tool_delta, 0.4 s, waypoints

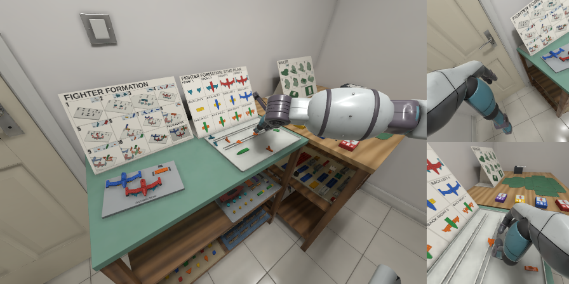R 223 400 655, -32 85 42, 81 2 58, 5, tips 24 40 133, 26 77 136, 8 54 93. L -489 206 24, 0 100 0, 55 0 -83, 119, tips 22 14 152, 30 -130 154, 6 -130 154. Base. Head -34 36. Camera 449, 0 58 81, 100 0 0

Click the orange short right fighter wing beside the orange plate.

R490505515499501501501t500500500i500500500m500500500 L500500500 B500500500 E501500
